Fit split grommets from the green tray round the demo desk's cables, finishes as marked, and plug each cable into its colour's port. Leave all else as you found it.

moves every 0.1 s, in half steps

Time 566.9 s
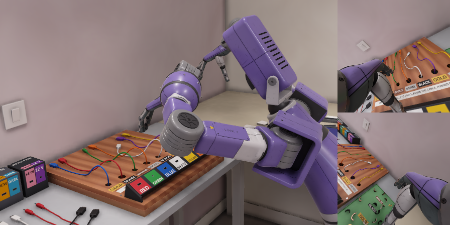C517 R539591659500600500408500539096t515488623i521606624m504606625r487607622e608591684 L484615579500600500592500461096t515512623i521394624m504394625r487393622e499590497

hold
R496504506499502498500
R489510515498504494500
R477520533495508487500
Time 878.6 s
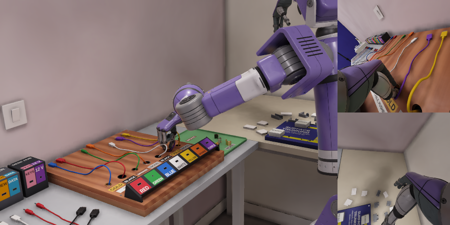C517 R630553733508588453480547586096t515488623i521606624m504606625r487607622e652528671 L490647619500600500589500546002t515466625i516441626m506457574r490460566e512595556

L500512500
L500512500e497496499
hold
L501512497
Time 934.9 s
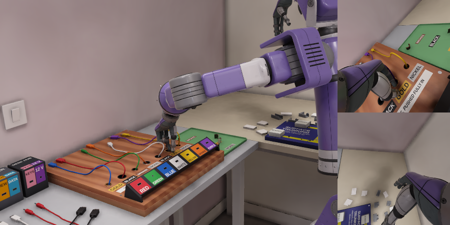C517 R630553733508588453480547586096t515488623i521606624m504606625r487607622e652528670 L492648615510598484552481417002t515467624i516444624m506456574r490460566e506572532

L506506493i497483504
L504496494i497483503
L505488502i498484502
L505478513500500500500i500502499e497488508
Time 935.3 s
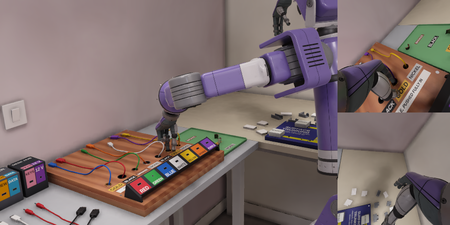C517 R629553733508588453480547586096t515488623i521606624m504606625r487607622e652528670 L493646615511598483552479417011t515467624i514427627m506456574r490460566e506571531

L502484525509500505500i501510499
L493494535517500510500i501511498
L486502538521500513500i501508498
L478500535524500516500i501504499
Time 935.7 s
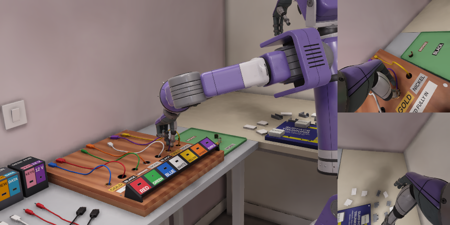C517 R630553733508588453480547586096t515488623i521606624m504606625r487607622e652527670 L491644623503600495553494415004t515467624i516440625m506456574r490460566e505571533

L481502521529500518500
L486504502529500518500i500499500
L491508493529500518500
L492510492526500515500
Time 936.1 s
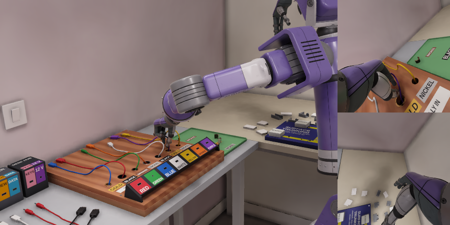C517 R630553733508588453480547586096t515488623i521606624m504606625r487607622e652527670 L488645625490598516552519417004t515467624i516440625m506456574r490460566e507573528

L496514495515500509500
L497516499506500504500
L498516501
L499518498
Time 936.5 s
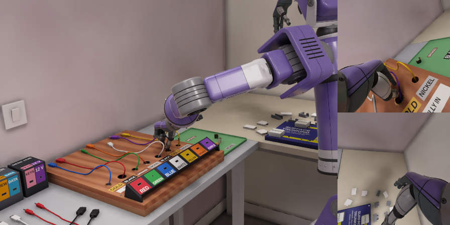C517 R630553733508588453480547586096t515488623i521606624m504606625r487607622e652527670 L487647624487597521552525418004t514467624i516440625m506456574r490460566e508574526

L500522500
L498526501
L496528502t502502501
Lt502503501
L494528502t503504502
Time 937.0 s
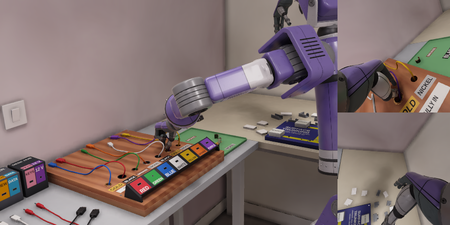C517 R630553732508588453480547586096t515488623i521606624m504606625r487607622e652528670 L488648624487597521552525418002t513464623i516440625m506456574r490460566e508575526

Lt503505502
hold
Lt504506502
hold
L494520502t505507503
L494508502497500499500
L494478502495504498500t505507503
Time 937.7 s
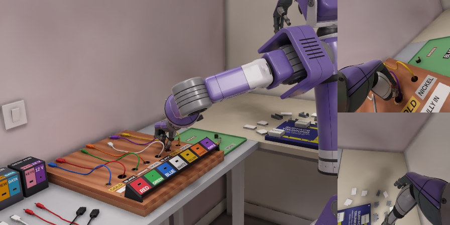C517 R630553733508588453480547586096t515488623i521606624m504606625r487607622e652528670 L487647624487597520552524418003t515466624i516440625m506456574r490460566e508574526

L498448505491510495500t504507502
L507422512484522492500t501502500
L518420517478532489500t497497499
L531428528476542490500t497496498
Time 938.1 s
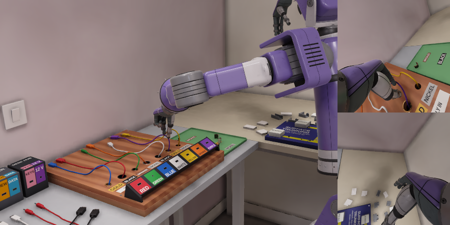C517 R630552733508588453480547586096t515488623i521606624m504606625r487607622e652527670 L489633626495599510540511409008t518471626i516440625m506456574r490460566e506568527

L560458551482558492500e485486552
L585480571490574496500t499498499
L597492579493578499500
L603500581496578500500
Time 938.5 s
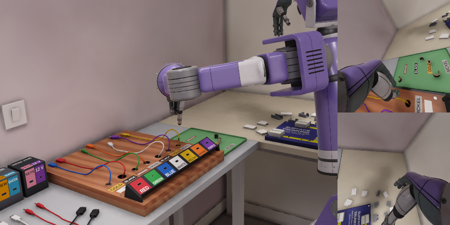C517 R630553733508588453480547586096t515488623i521606624m504606625r487607622e652527670 L505627639500600501491501400005t515467624i516440625m506456574r490460566e504568541

L605506582496580502500
L597514577496572502500e512518614
L587528570498558501500e520520606
L580544562498546501500e527526597
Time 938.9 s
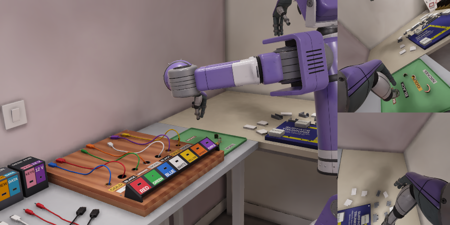C517 R630553733508588453480547586096t515488623i521606624m504606625r487607622e652527670 L527630656499600499442498419004t515467624i516440625m506456574r490460566e506572566

L566558551496530502500
L558562545497522503500
L550562538499516503500
L544554534499512503500
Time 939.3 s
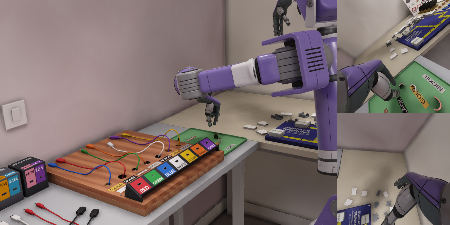C517 R630553733508588453480547586096t515488623i521606624m504606625r487607622e652527670 L540642666497600496427496431004t515467624i516440625m506456574r490460566e513579581

L530538525501508502500
L519524514501506502500
L507510506
hold
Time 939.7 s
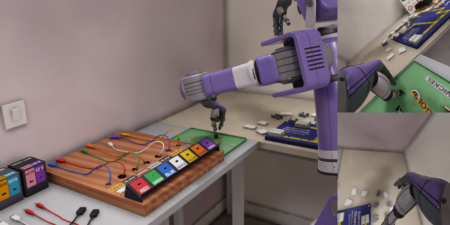C517 R630553733508588453480547586096t515488623i521606624m504606625r487607622e652527670 L545648669496600496424494435004t515467624i516440625m506456574r490460566e517582586

hold
hold
L500504500
L499510498
L499518498
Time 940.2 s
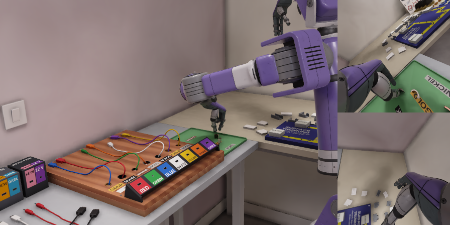C517 R630553733508588453480547586096t515488623i521606624m504606625r487607622e652528670 L544650669496600497425495435004t515467624i516440625m506456574r490460566e517583586

L497524499
L500524500
L500520500
L500516500
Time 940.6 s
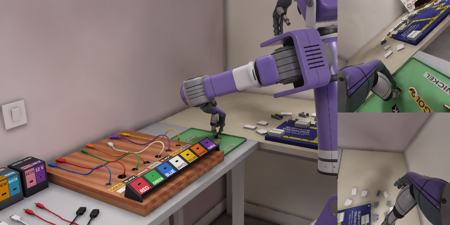C517 R630553733508588453480547586096t515488623i521606624m504606625r487607622e652528670 L544654669496600496425495435004t515467624i516440625m506456574r490460566e519586587

L500510500
L500504500
hold
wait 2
Lt500496500i500503500
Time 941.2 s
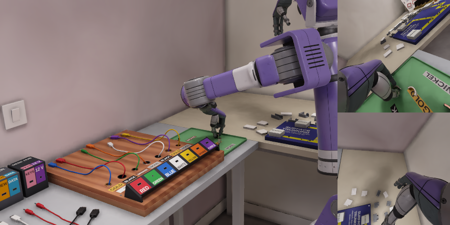C517 R630553733508588453480547586096t515488623i521606624m504606625r487607622e652528670 L544655669496600497425495435004t515467624i516440625m506456574r490460566e519586587

hold
Lt500496500i500503500
Lt500496500i500503500
Lt500496500i501503500
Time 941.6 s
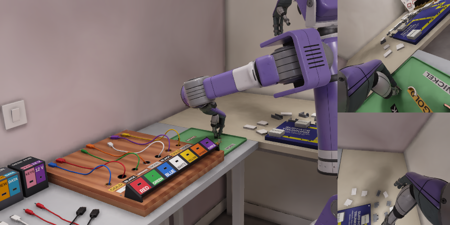C517 R630553733508588453480547586096t515488623i521606624m504606625r487607622e652528670 L544655669496600497425495435000t515461624i516444625m506456574r490460566e519586587

Lt500496500i501504500
Li500503500
Lt500497499i500503499m500500499r500500499
Lt500495498i500505498m500500497r500500497
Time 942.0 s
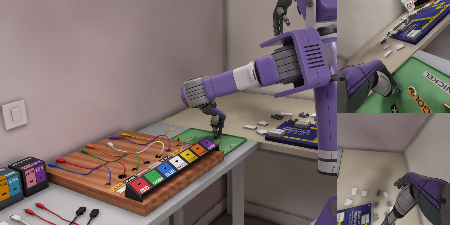C517 R630553733508588453480547586096t515488623i521606624m504606625r487607622e652528670 L544655669496600497425495435000t515460625i516445625m506456574r490460565e519586587

Lt500493498i501506498
Li501506498m500500497r500500497
Lm500500497r500500497
Lm500500497
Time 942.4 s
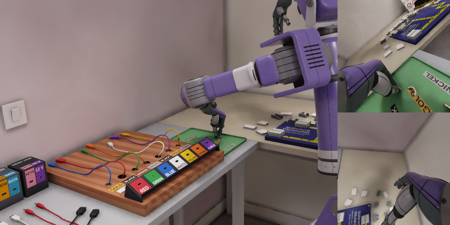C517 R630553733508588453480547586096t515488623i521606624m504606625r487607622e652528670 L544655669496600497425495435000t515459624i516445625m506456570r490460561e519586587

Lm500500497r500499498
hold
hold
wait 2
L500498500
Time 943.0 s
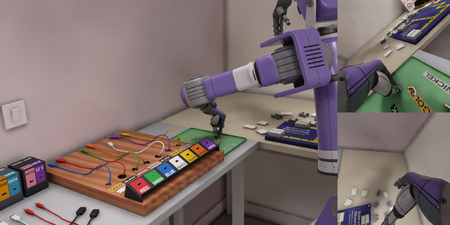C517 R630553733508588453480547586096t515488623i521606624m504606625r487607622e652528670 L544655669496600497425495435000t515459624i516445625m506456567r490459560e519586587

L500492500
L500482500
L500472500e491478499
L488454492500494500500
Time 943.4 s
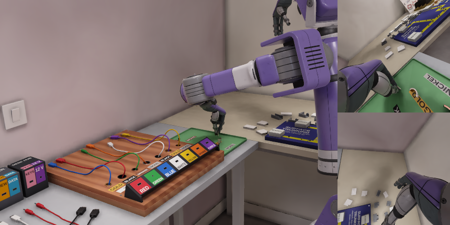C517 R630553733508588453480547586096t515488623i521606624m504606625r487607622e652528670 L544650669496600497425495434000t515459624i516446625m506456567r490459560e518584587

L469430478500484500500
L449416460498472501500
L433410448498460501500
L424420443497446499500
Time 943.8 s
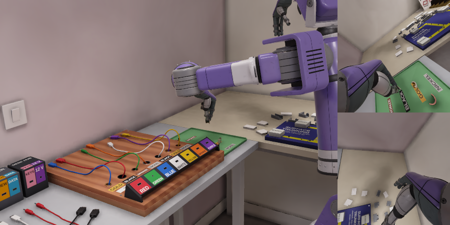C517 R630553733508588453480547586096t515488623i521606624m504606625r487607622e652528670 L532632660496600495443494418000t515459624i516446625m506456567r490459560e509574574

L424444441497434499500t502494498m500500499r500499499e469454409
L423466443498424501500e478462414
L431486448498422501500e487478427
L434498449497422499500e492488438
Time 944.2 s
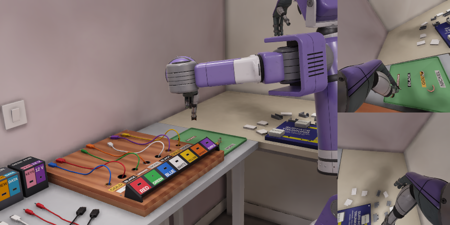C517 R630553733508588453480547586096t515488623i521606624m504606625r487607622e652528670 L516626648499600493496493400000t516459624i516446625m506456567r490458559e504566556

L434500451497422499500e496492448
L434500451497422499500e498494460
L432498450497420499500
L436500451497424499500
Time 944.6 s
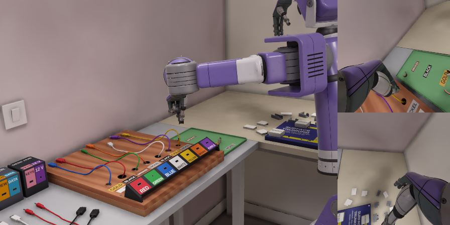C517 R630553733508588453480547586096t515488623i521606624m504606625r487607622e652528670 L502626637505600492551491414000t516459624i516446625m506456567r490458559e503565546

L443502456497432499500
L453502465497444499500
L469500476500462500500
L484498487500480500500
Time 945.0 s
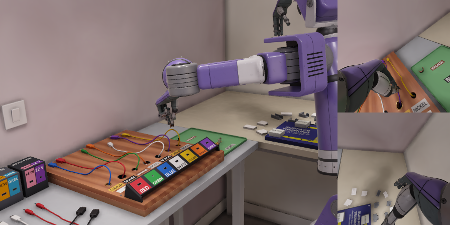C517 R630553733508588453480547586096t515488623i521606624m504606625r487607622e652528670 L493626630508600494578490438000t516459624i516446625m506456567r490458559e503565543

L493500494
L498500501498498501500
hold
hold
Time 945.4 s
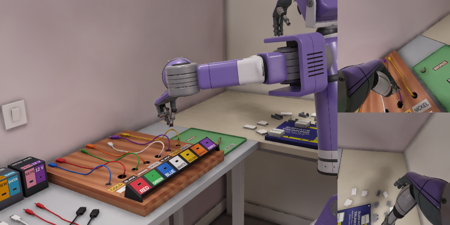C517 R630553733508588453480547586096t515488623i521606624m504606625r487607622e652528670 L493626630508599493579490440000t516459624i516446625m506456567r490458559e503565543

L502508499499500498500
L504518500498500496500
L506532504497500493500
L507546506495500489500
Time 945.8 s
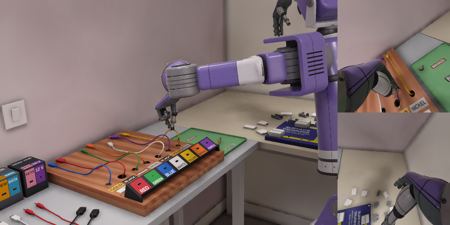C517 R630553733508588453480547586096t515488623i521606624m504606625r487607622e652528670 L494631631512599492579485440000t516459624i516446625m506456567r490458559e503567544

L506556504
L503560501500500496500e501514513
L506556504505500496500
L509546507507500497500
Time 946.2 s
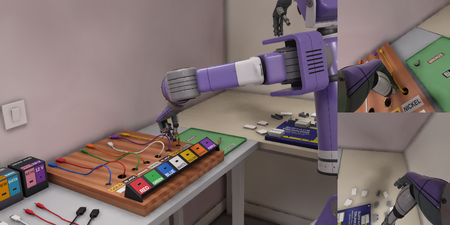C517 R630553733508588453480547586096t515488623i521606624m504606625r487607622e652528670 L495643631516598492578482440000t516459624i516446625m506456567r490458559e504570547

L514526507509500496500
L515512509508500494500
L509502507507500495500
L506500504504500498500
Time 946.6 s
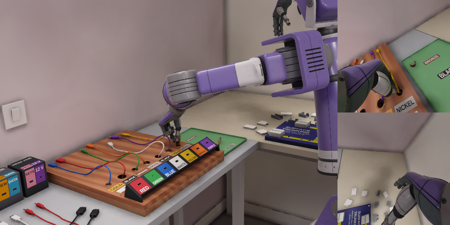C517 R630553733508588453480547586096t515488623i521606624m504606625r487607622e652528670 L498646633519598498577483439000t516459624i516446625m506456567r490458559e504572547

L503500501502500499500
hold
hold
L497502499503500497500
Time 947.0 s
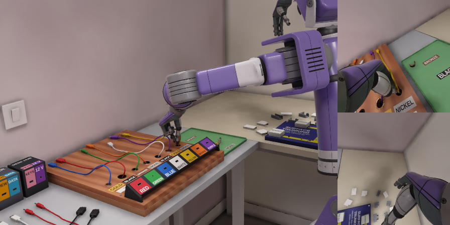C517 R630553733508588453480547586096t515488623i521606624m504606625r487607622e652528670 L498646634520598498577483439000t516459624i516446625m506456567r490458559e504572546

L497504499506500493500
L499504498
L499504498
hold
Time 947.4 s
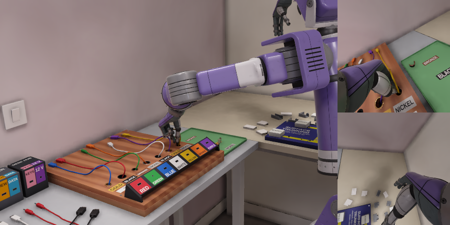C517 R630553733508588453480547586096t515488623i521606624m504606625r487607622e652528670 L498647633523597501577483438000t516459624i516446625m506456567r490458559e504572545

hold
L497502499
hold
L500502500498500501500
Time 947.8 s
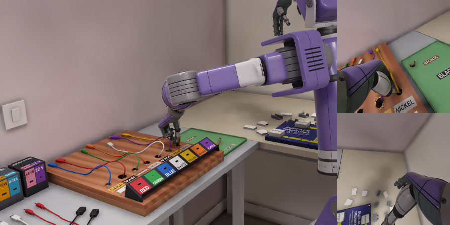C517 R630553733508588453480547586096t515488623i521606624m504606625r487607622e652528670 L498647633522597501577483438000t516459624i516446625m506456567r490458559e504573545

L501502502495500504500
L501502502495500504500
L501504502496500506500
L503504503496500510500
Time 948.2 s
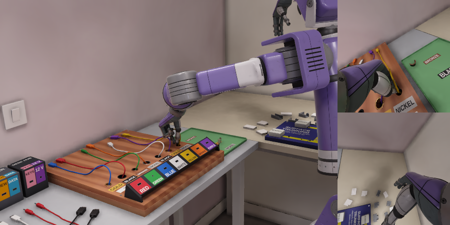C517 R630553733508588453480547586096t515488623i521606624m504606625r487607622e652528670 L498647633518598497577484439000t516459624i516446625m506456567r490458559e504573547

L505502502498500516500
L505502502502500521500
L504504500507500521500
L504504498512500519500
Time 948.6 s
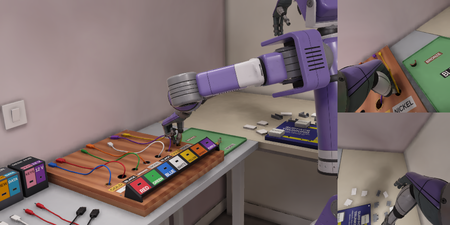C517 R630553733508588453480547586096t515488623i521606624m504606625r487607622e652528670 L498648634504600500579497439000t516459624i516446625m506456567r490458559e504574547

L501502497514500518500
L503502497517500519500
L502504499516500517500
L502504499511500511500
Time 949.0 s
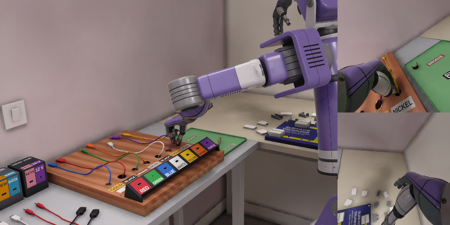C517 R630553733508588453480547586096t515488623i521606624m504606625r487607622e652528670 L498648634491599511578514439000t516459624i516446625m506456567r490458559e505577544

hold
hold
hold
Lt500494498
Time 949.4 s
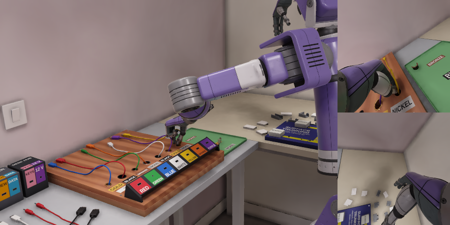C517 R630553733508588453480547586096t515488623i521606624m504606625r487607622e652528670 L498648633491599512578515439000t516459624i516445625m506456567r490458559e505577543

Lt500497499i501503499m500500502r500501501
Lt500503500i500498500m500501505r500501504
Lt500507500i499494500m500499504r500501506
Lt500508500i499494500m500499504r500501505
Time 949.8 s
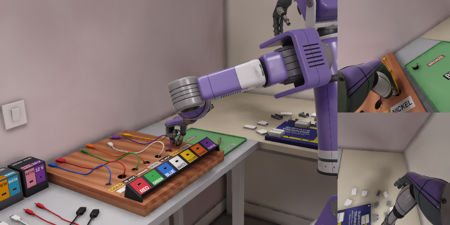C517 R630553733508588453480547586096t515488623i521606624m504606625r487607622e652528670 L498648634491599512578515439000t515463624i516442625m506456571r490459564e505577543

Lt499507500m500500502r500501503
Lt500506500m500500502
Lm500501501
Lt500506501m500501501
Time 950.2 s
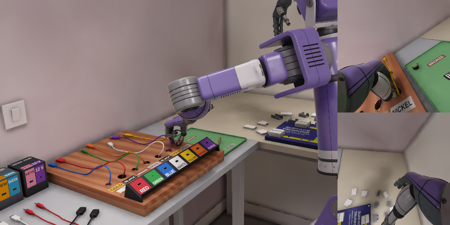C517 R630553733508588453480547586096t515488623i521606624m504606625r487607622e652528670 L498648634490599512578515439003t515465623i516439625m506456574r490460566e505577543

L502498499t500505501i500501500
Lt500499500i501505498m500500499r500499499
L503496501t500498500m500500497r500500497
Li500504499m500500497r500500497
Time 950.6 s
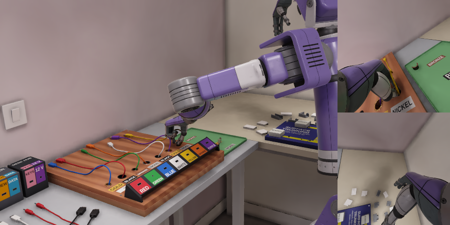C517 R630553733508588453480547586096t515488623i521606624m504606625r487607622e652528670 L498648634491599512578515439000t515464623i517444624m506456572r490460564e505577543

L500494500i500501500m500500497r500500497
L500490500t500499500m500500497r500500497
L500484500t500504502i499495502m500501503r500500504
L498480501
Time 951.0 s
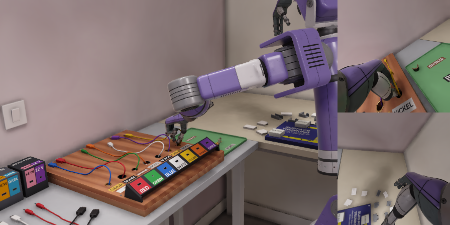C517 R630553733508588453480547586096t515488623i521606624m504606625r487607622e652528670 L498645634491599513578515439001t515466624i516442625m506457572r490460564e505576543

L493480505t500503501i499496501r500500504e497486503
L489484509m500499502
L489492509m500499501
L492496508
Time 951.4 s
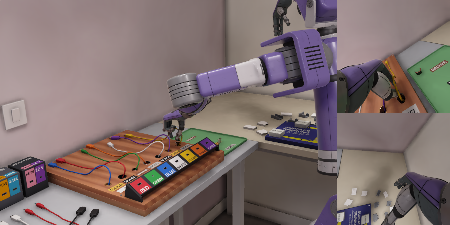C517 R630553733508588453480547586096t515488623i521606624m504606625r487607622e652528670 L496643635491599512578515439004t515467625i515439625m506456574r490460566e505574544

hold
L498500501
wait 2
L500500500498490501500t500497500i500503500
L502500499497480499500t500497499i500502499
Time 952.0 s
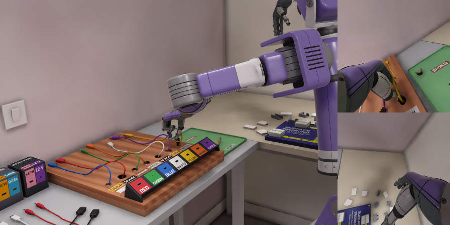C517 R630553733508588453480547586096t515488623i521606624m504606625r487607622e652528670 L496643635490599512580515442003t515466625i516440625m506456574r490460566e505575545

L504500500498462496500t500493498i501506498m500500497r500500498
L504500498496444495500t500498500i500502500m499500500r500499500
L506500498496432495500i500500501r500499500e507516570
L506500498496424495500t500498499i500502499m500500498r500500498
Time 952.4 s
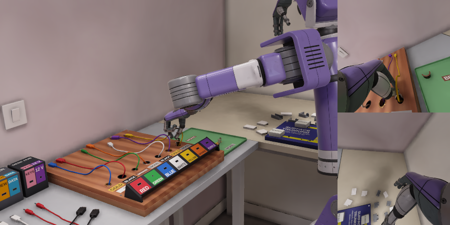C517 R630553733508588453480547586096t515488623i521606624m504606625r487607622e652528670 L497643635490599506596511475000t515463624i516443625m506456574r490459566e505578555

L504498498497422493500t500500501i500501500m501500500r500501500
L506500498497422493500t500498500i500502500
L505500496497420493500t500497499i500503499m500500498r500500498e524516568
L505500496500422494500t500501500i500499501m500500501r500500501
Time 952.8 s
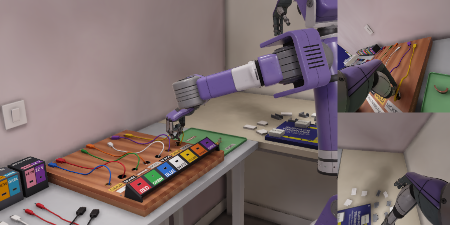C517 R630553733509588453480547586096t515488623i521606624m504606625r487607622e652528670 L498643634494600499595506532000t515460624i516446624m507456573r490460565e510582570

L504498498501422493500e520502554
L507504495501426493500r500500502e514486550
L507502495503440497500e508482536
L506506493501456497500e507486523
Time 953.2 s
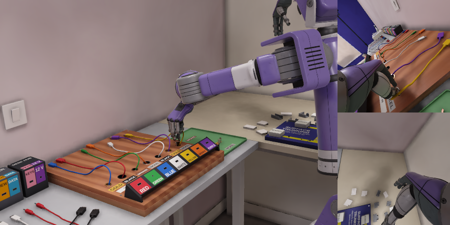C517 R630553733508588453480547586096t515488623i521606624m504606625r487607622e652528670 L499643633499600500565501576000t515462624i516444626m507457574r490460566e513581580

L506512493501476497500e505494511
L506512498
L503512497
L500510500
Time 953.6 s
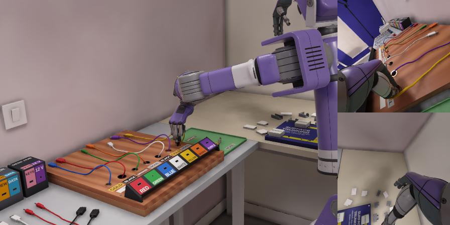C517 R630553733508588453480547586096t515488623i521606624m504606625r487607622e652528670 L500645632500600500556500583000t515462624i516444626m507457574r490460566e514580581

L498510501
L498512501
L498512501
L500510500i500500499
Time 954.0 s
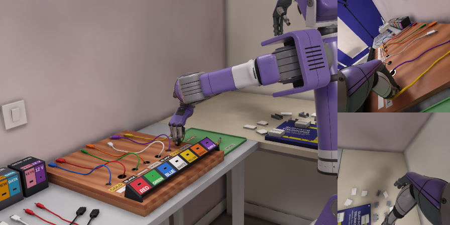C517 R630553733508588453480547586096t515488623i521606624m504606625r487607622e652527670 L500647632500600500556500583000t515463624i516444626m507457574r490460566e514581581

L500510500
L500510500
L501510502
L501510502t500496499i500501500
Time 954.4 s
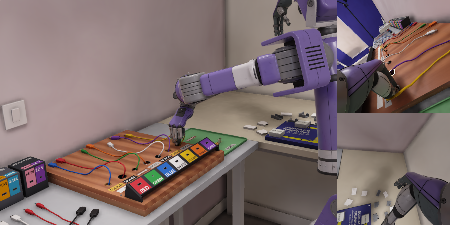C517 R630553733508588453480547586096t515488623i521606624m504606625r487607622e652527670 L500648632500600500556500583000t515463624i516444625m507456574r490460566e515582582

Lt501493498i501504499m500500497r500500497
hold
Lm500500497r500500497
Lm500500497r500500497
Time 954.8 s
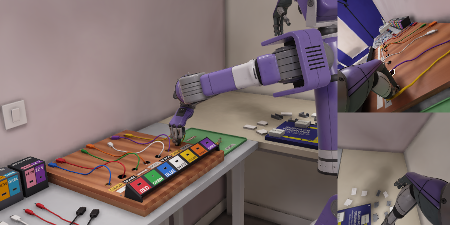C517 R630553733508588453480547586096t515488623i521606624m504606625r487607622e652528670 L500648632500600500556500583000t515463624i516444625m507456571r490460563e515582582

Lt501494498
L501508502t500496499i500502500m500500499r500500499
L501504502t500501499i499498500m500500502r500500503
L501498502500502500500t500504500i499496500r500500505
